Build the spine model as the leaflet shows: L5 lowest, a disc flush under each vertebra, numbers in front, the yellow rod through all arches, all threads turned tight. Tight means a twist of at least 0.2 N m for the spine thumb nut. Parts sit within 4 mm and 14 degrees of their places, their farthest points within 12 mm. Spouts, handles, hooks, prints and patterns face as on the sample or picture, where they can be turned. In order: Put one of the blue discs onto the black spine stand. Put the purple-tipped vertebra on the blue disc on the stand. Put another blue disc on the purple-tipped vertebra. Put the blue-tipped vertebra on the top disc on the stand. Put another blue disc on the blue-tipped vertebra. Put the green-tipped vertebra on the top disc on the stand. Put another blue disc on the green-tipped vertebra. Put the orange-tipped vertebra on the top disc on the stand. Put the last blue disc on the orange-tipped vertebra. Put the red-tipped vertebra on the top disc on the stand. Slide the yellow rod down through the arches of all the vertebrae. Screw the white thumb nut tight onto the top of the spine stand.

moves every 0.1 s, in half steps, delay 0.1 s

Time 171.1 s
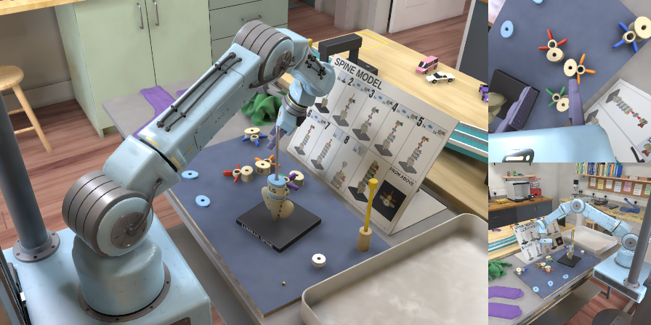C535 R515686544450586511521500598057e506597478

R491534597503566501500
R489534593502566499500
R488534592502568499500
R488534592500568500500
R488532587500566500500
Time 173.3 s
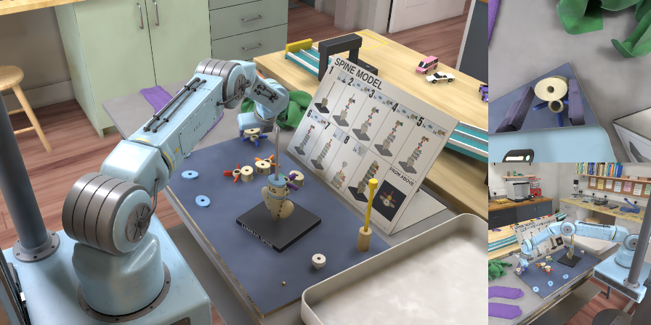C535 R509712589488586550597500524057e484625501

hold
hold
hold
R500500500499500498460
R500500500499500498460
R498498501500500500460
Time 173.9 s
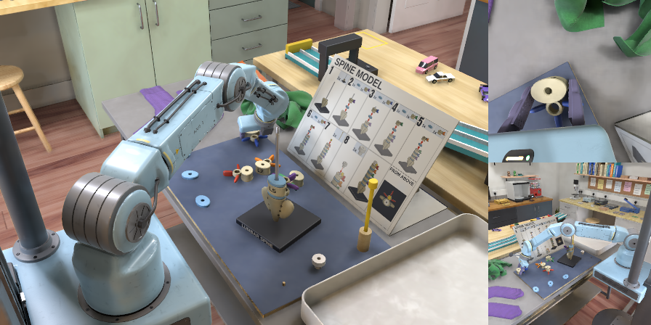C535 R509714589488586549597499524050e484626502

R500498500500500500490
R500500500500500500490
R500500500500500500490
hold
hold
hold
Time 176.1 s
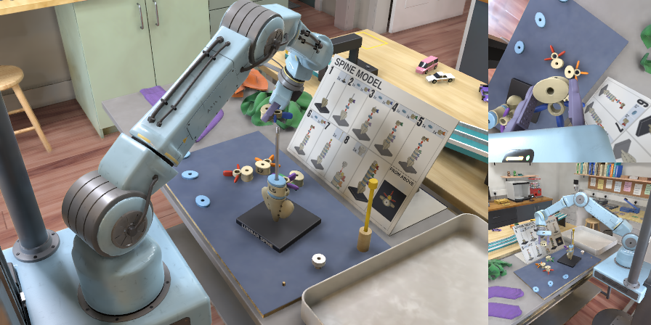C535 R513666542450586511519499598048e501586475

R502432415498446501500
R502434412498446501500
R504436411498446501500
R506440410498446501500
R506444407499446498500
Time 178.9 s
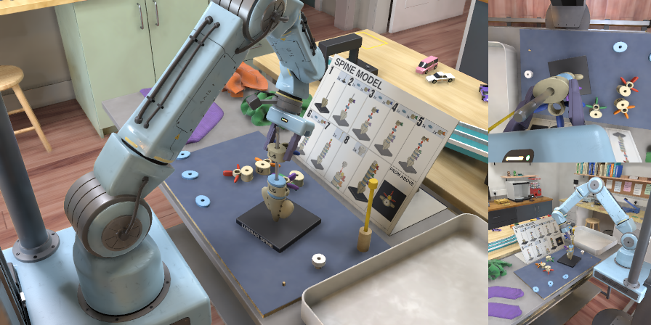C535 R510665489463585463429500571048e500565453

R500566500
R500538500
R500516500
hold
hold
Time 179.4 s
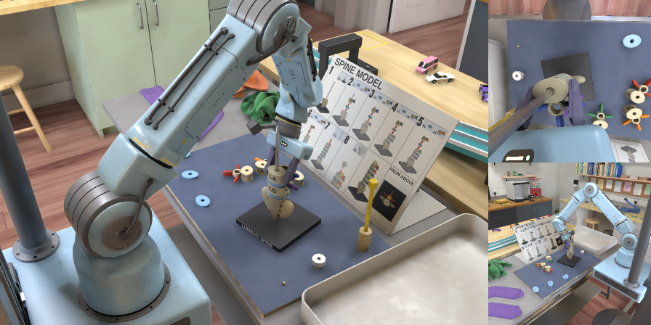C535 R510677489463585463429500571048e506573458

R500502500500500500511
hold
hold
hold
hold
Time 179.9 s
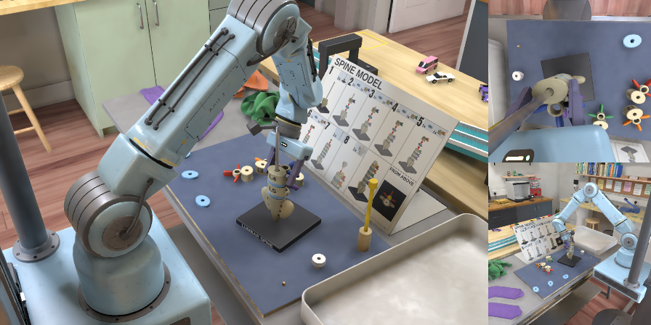C535 R510678489463585463429500571059e506574458

R498498504
R501490509
R509472515
R515454528
R514440550
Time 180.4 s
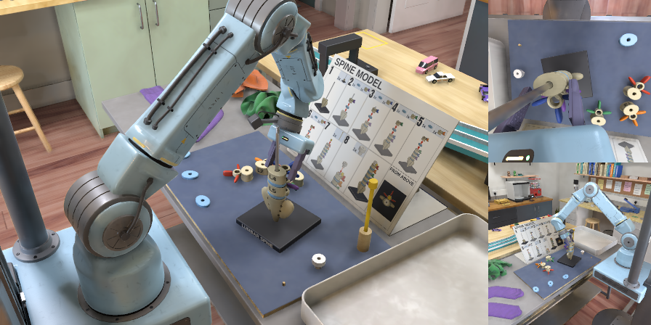C535 R511674491463585463429500571059e505573458

R500446573500502500500
R479466588500506500500
R456498585501508502500
R438526571501508502500
R425548550500508500500
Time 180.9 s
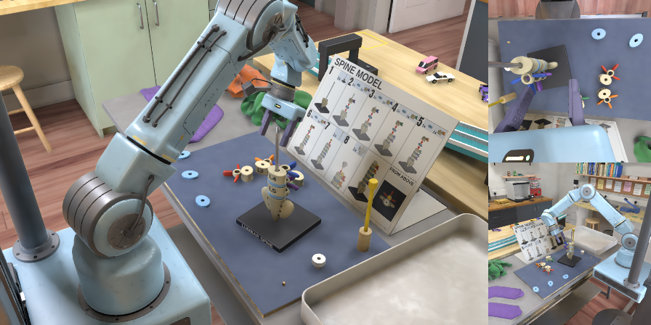C535 R506666511462585465432500574059e500575466

R420560530500508500500
R424568509500508500500e493520523
R425572497502508499500e496520521
R424574490502506499500
R424574490500506500500
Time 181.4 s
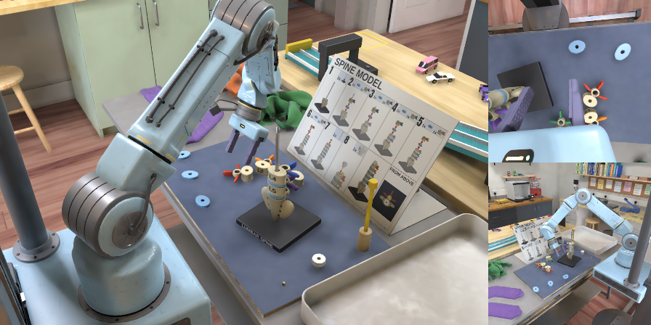C535 R485683516460586468438500578059e497581475

R425574489500506500500
R428572490500506500500
R440560490500506500500
R456544494500504500500
R476526496
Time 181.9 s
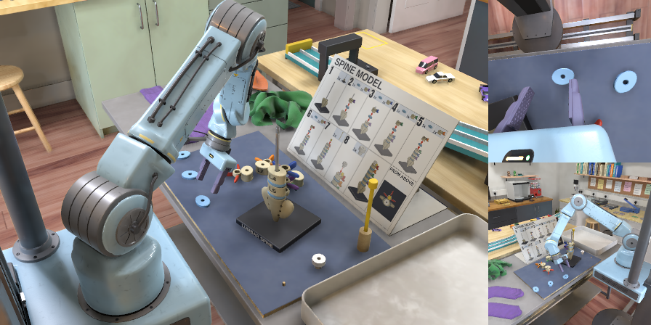C535 R466702513458586470442500581059e494589483

R490510499500502500500
hold
hold
hold
hold
R500522500500502500496
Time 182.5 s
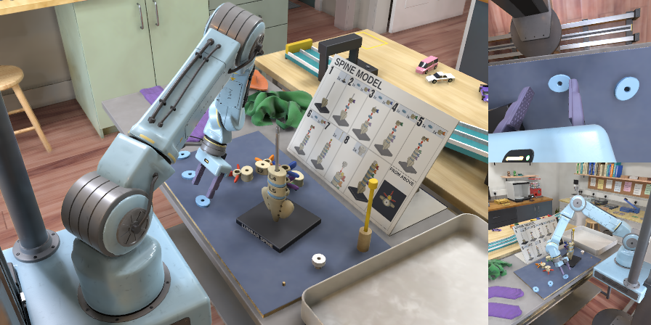C535 R464704513457586471443500582059e493591485

R502542499500504500500
R503546501500504500500
R500538500
R498522501
R500508500
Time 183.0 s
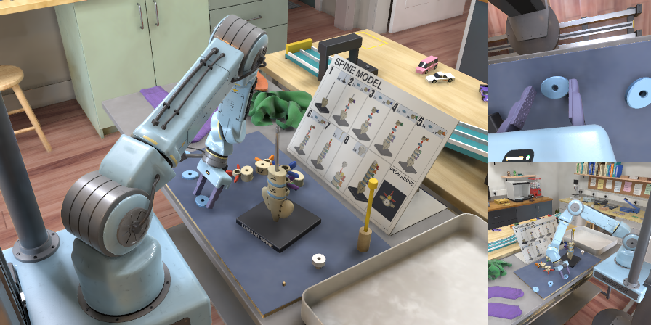C535 R464713513457586471445500583055e495598488

hold
hold
R501500502500500500460
R500500500500500500460
R500500500500500500460
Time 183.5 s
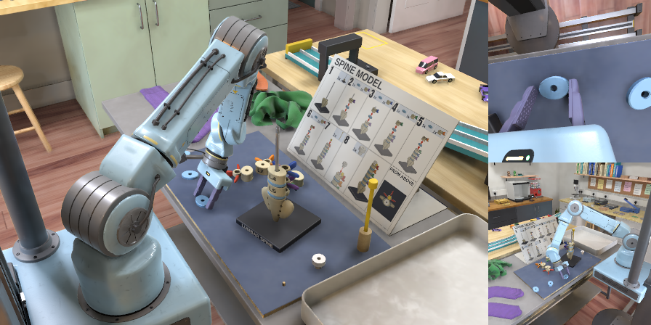C535 R465714513457586472445500583048e495599488

R500500500500500500490
R500500500500500500490
R500500500500500500490
hold
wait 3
R500480500
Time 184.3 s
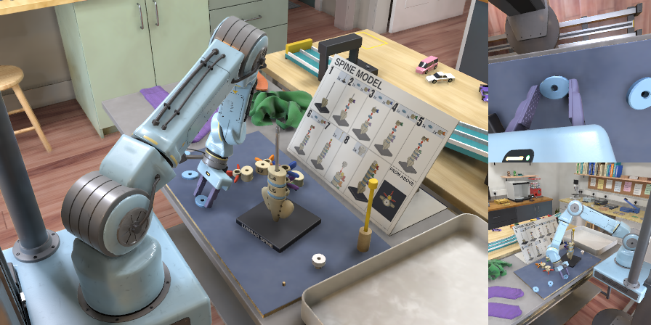C535 R465714513457586472445500583046e495599488

R504458500
R518436496500498500500
R535424492500496500500
R545416489500494500500
R549412489500494500500e509442450
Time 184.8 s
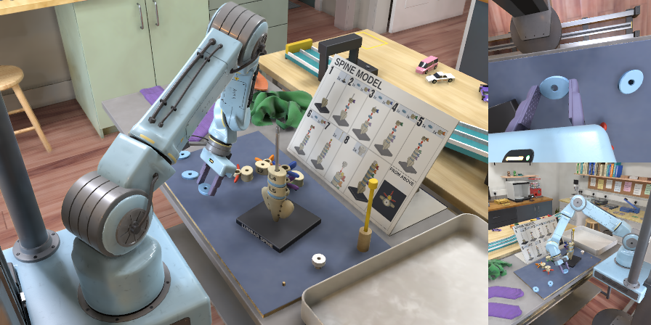C535 R469701512457586471444500583046e494589482

R550412490500494500500
R552412489498494501500
R552412489498494501500
R554412488500494500500
R555412487500494500500
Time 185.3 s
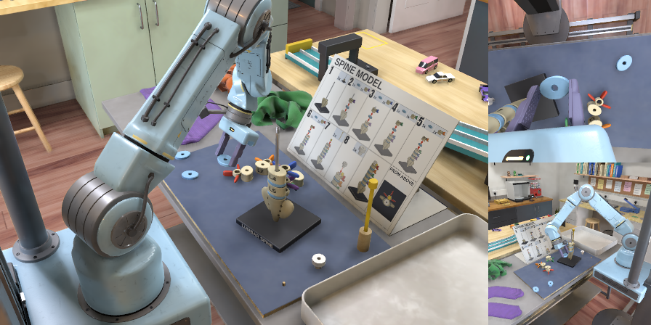C535 R483677509459586469439500579046e495574470

R555414487500494500500
R556416484500494500500
R557416482498494501500
R557420479498494501500
R561426474500494500500
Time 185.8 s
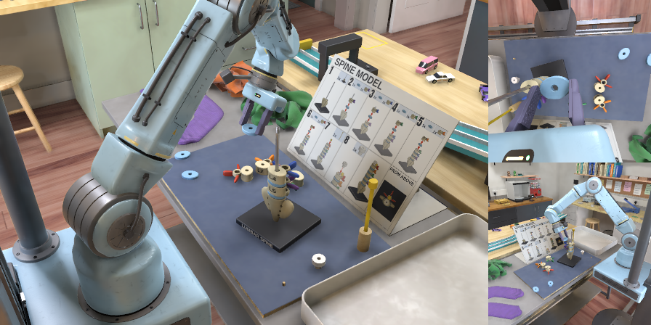C535 R498653505461586467435500576046e494564459

R565436465500494500500
R562452460500492500500
R547478462
R530500468
R515508482498498501500
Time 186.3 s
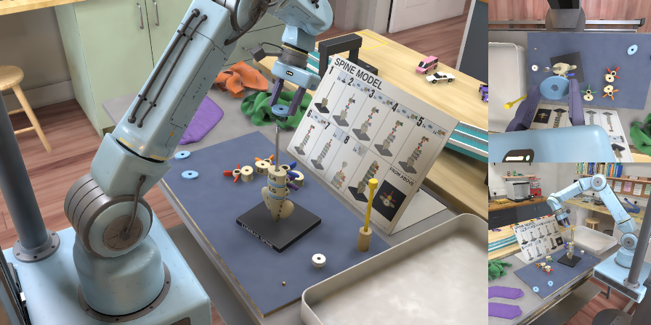C535 R514638496463586465431500572046e495560451

hold
hold
hold
hold
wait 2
R501498502498502504500
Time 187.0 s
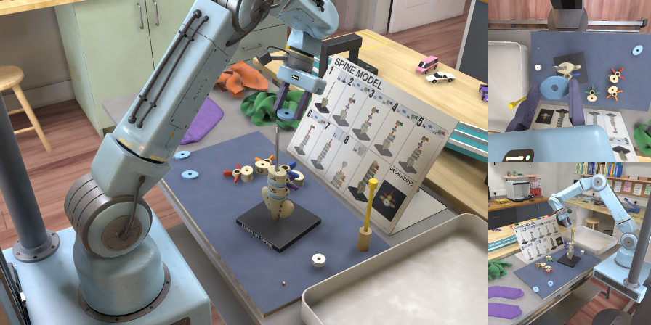C535 R516639494463585464430500572046e496560450

R500498500494504506500
R494500494493504507500
R486502485494502506500
R478508476
R474512473
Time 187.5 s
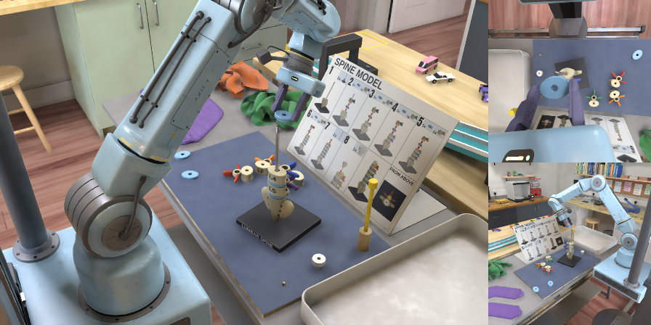C535 R514640492458582461432500573046e497561451

R481514484
R495518496
R500530500
R500544500e522518505
R500568500
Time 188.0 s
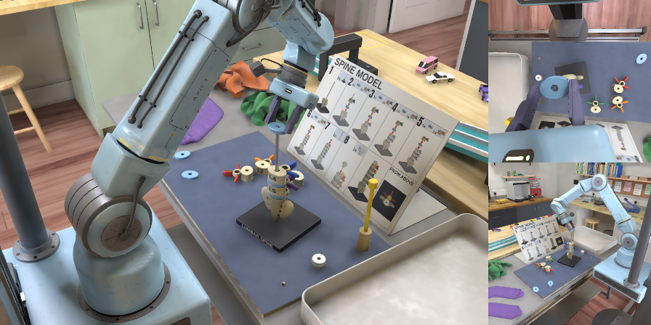C535 R511646489458582461432500573046e496560449

R503592501
R501596502
R500586500
R500562500
R500536500
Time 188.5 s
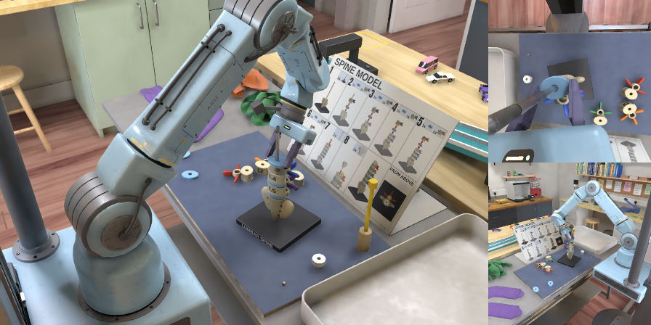C535 R511668489458582461432500573046e505570455

R500514500
hold
hold
R500502500501500502511
hold
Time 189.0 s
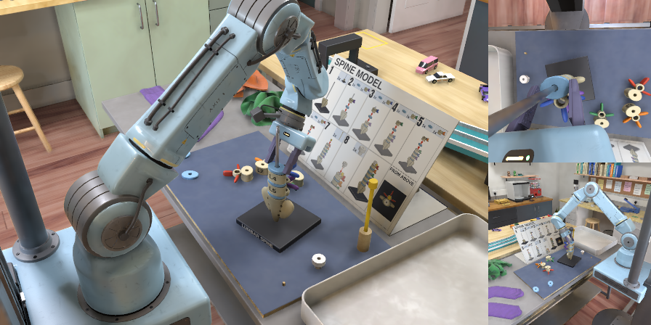C535 R511671489458582461432500573046e506573456

hold
hold
hold
R498500501
R499498506
R510492517
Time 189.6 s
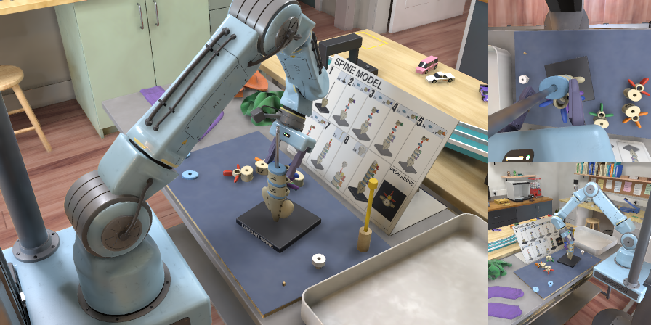C535 R511671489457582461432499573057e506573456

R527484528
R543470539
R550458547
R540460539
R524468523
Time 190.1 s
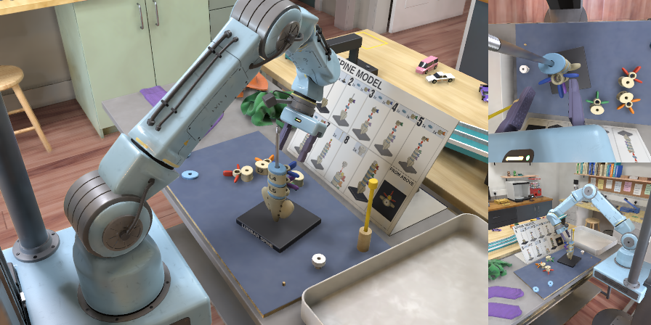C535 R519665498457582461432499573057e507576460

R511482510
hold
hold
hold
hold
B500507500
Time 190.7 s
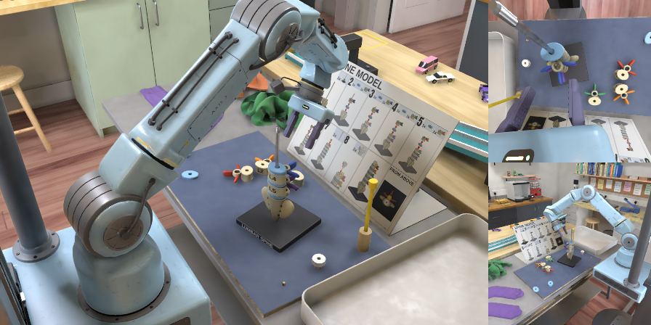C535 R522661501457582461432500573057e507577461

B500519500
R499500503 B500533500
B500545500
B499553500
B499558500
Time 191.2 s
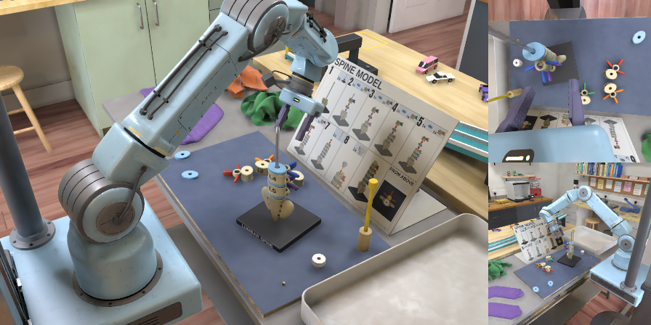C535 R516661511457582461432499573057e501577472

B500559500
B500557500
B500550500
B500542500
B500530500
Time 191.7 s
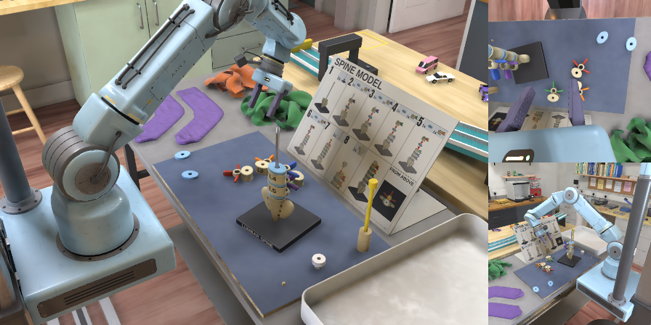C535 R500661539458582461432500573057e485577499

B500517500
hold
hold
hold
hold
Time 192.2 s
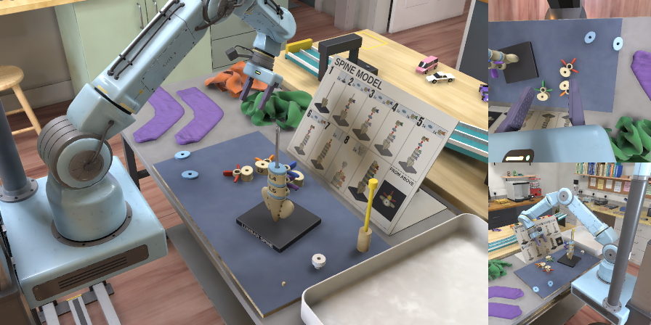C535 R496661546457582461432500573057e481577506

hold
hold
R511516495500502500497
R526534489502504499500
R543554483502508499500
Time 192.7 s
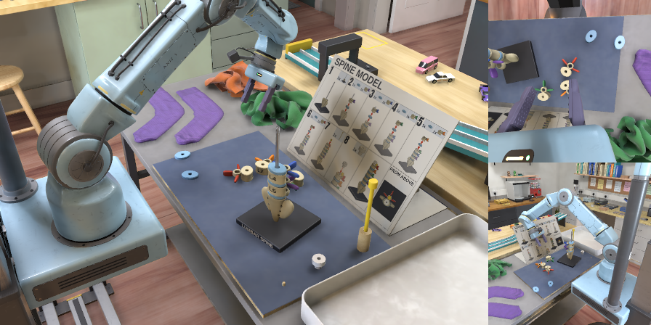C535 R498663545457582462433500574054e482578506

R552568478502510496500
R558580476502512496500
R560580475502512496500
R560580475502510496500
R561578474502510496500
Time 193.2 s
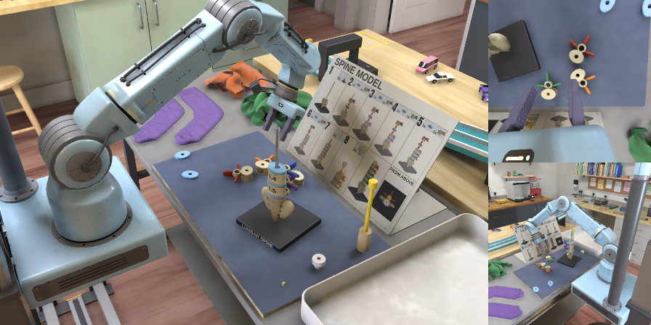C535 R513683539456584468440500580054e492591505

R560578475502512496500
R556574477502512496500
R542556481502508496500
R526534489501504497500
R513516494
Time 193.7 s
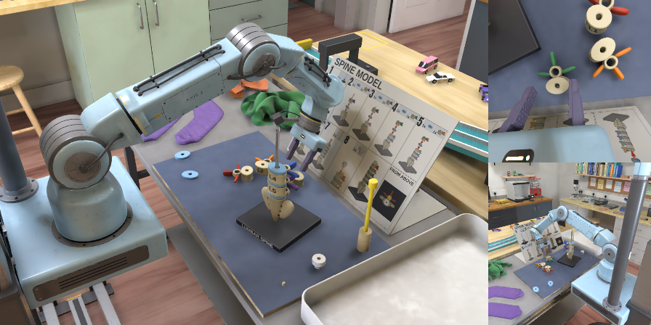C535 R526701533455585473448499585054e501608503

hold
R500500500
hold
hold
R500514500
R500530500
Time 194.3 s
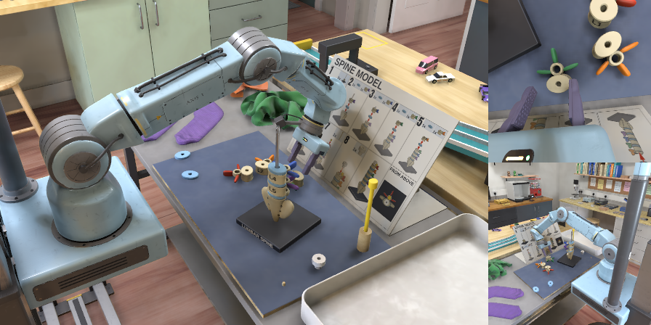C535 R528702533456586473448500585054e502610503

R500538500
R500538500
R500536500
R500528500
R500514500
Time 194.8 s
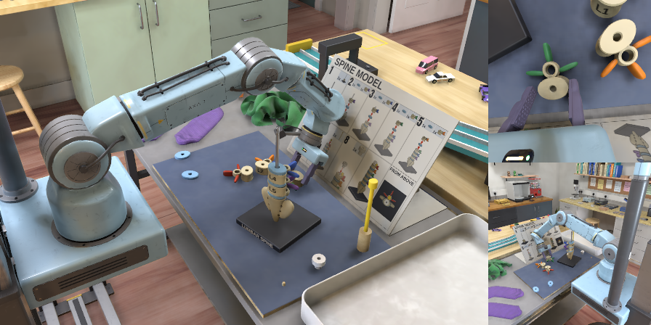C535 R527711533456585473448500585054e503617504

hold
R500502500
hold
hold
hold
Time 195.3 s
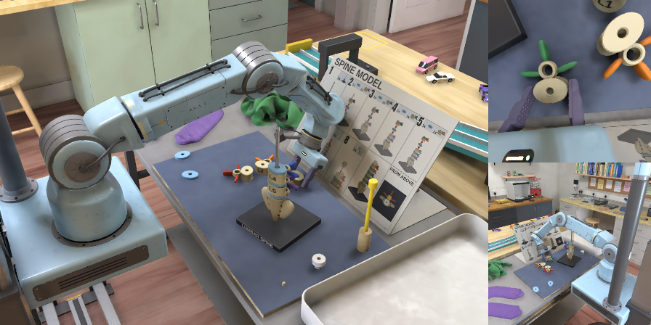C535 R527713533456586473448500585054e503618504

R500500500500500500460
R500500500500500500460
R500500500500500500460
R500500500500500500490
R500500500500500500490
R500500500500500500490
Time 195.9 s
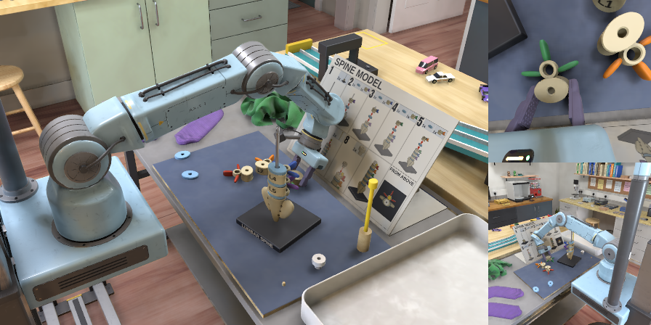C535 R527713533456586473448500585046e503618504

hold
hold
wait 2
R500478500
R500454500
R499432498500506500500e496448482
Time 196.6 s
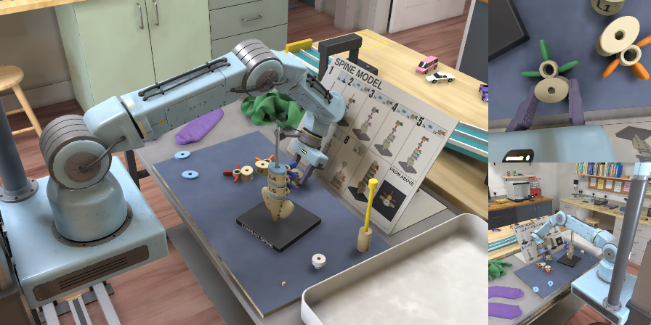C535 R527710533456586473448500585045e503617504

R495422496500516500500
R489422490500536500500
R482430483501554502500
R482436478501564502500
R481436477501566502500
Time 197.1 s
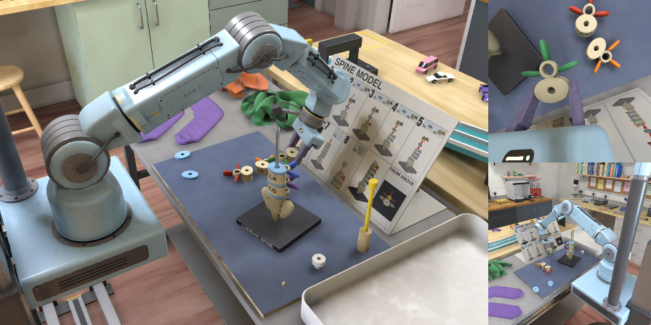C535 R525691530450586489477499597045e502599495

R481434477500566500500
R483436473500566500500
R482436471501568502500
R481436469501568502500
R481436469500566500500
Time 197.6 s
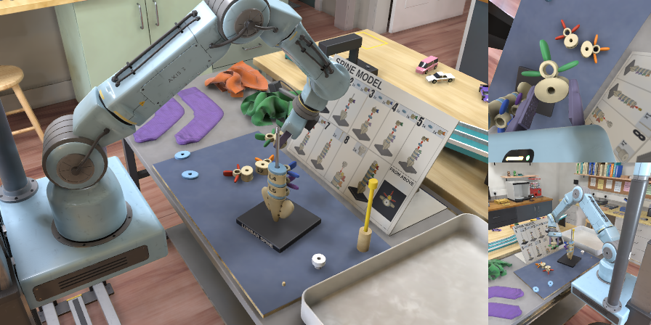C535 R519673523453586521540499592045e495577480

R480436468500564500500
R480436463501566502500
R480436463501566502500
R477436462500566500500
R476436461500566500500
